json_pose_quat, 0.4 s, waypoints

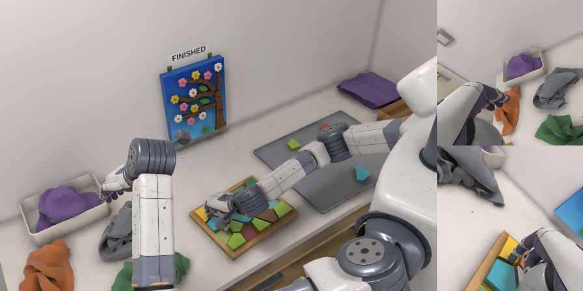R 566 17 39, 15 -2 -99, 98 -13 15, 33, tips 15 14 124, 15 79 126, 6 45 63, -10 43 56, -22 42 51. L 564 284 358, 0 0 -100, -100 0 0, 96, tips 15 12 123, 21 -106 124, 4 -106 125, -12 -107 122, -28 -104 102. Base. Camera 13 650 1028, 49 -59 -63, -79 -61 -5
{"right": {"position": [0.566, 0.017, 0.039], "rotation": [0.058, 0.750, 0.657, 0.051], "gripper": 0.033, "thumb": [0.015, 0.014, 0.124], "index": [0.015, 0.079, 0.126], "middle": [0.006, 0.045, 0.063], "ring": [-0.010, 0.043, 0.056], "little": [-0.022, 0.042, 0.051]}, "left": {"position": [0.564, 0.284, 0.358], "rotation": [0.000, 0.707, -0.707, 0.000], "gripper": 0.096, "thumb": [0.015, 0.012, 0.123], "index": [0.021, -0.106, 0.124], "middle": [0.004, -0.106, 0.125], "ring": [-0.012, -0.107, 0.122], "little": [-0.028, -0.104, 0.102]}, "base": [0.000, 0.000, 0.000]}

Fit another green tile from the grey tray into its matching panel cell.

{"right": {"position": [0.566, 0.015, 0.051], "gripper": 0.034, "thumb": [0.015, 0.013, 0.124], "index": [0.015, 0.080, 0.126], "middle": [0.006, 0.044, 0.073], "ring": [-0.010, 0.041, 0.064], "little": [-0.021, 0.039, 0.058]}}
